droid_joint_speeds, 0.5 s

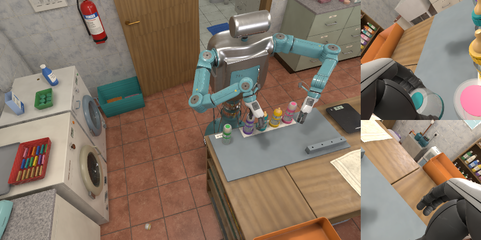R joints 75 31 -52 114 48 -102 53, 510 -119 1084, 0 0 -100, 99 15 0, 58, tips 15 10 124, 21 83 126, 4 84 125. L joints 88 56 -85 109 79 -53 9, 506 188 997, 0 0 -100, -71 71 0, 41, tips 15 -18 124, 21 -75 125, 4 -75 126. Torso joints 322. Base. Camera 1177 -623 2063, -64 10 -76, 26 96 -9

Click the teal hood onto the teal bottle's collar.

[0.00, 0.00, 0.00, 0.00, 0.00, 0.00, 0.00, 0.40, 0.000, 0.000, 0.000, 0.000, 0.000, 0.000, 0.000, 0.000, 0.000, 0.27, -0.31, 0.14, 0.28, -0.07, -0.39, 0.63, 0.72, 0.000, 0.000, 0.000, 0.000, 0.000, 0.000, 0.000, 0.000, 0.000, 0.000, 0.000, 0.000, 0.000]
